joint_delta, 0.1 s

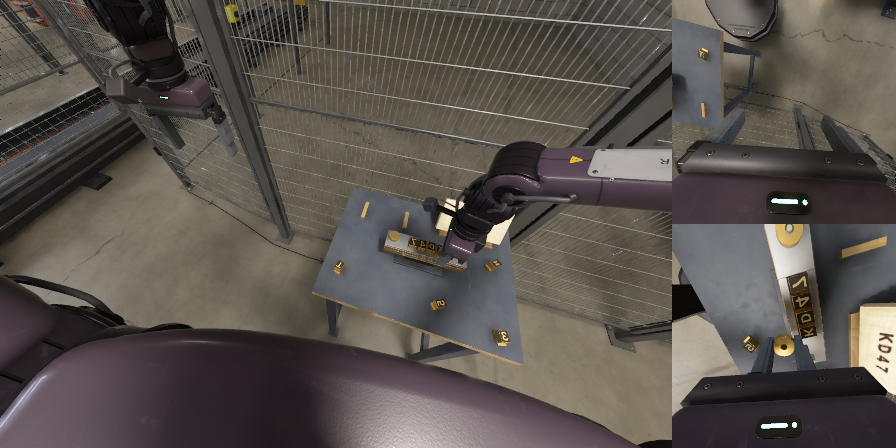R joints 121 41 -135 116 -60 12 -94, 430 -202 112, -1 0 -100, 95 -30 -1, 27. L joints -21 137 27 99 -80 42 123, 461 355 337, 0 0 -100, 0 100 0, 110. Torso joints 773. Base. Camera 126 14 623, 56 11 -82, 19 -98 0

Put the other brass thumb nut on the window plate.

R514531483465481513193473 L500501500499499501499500 T499 B500500500
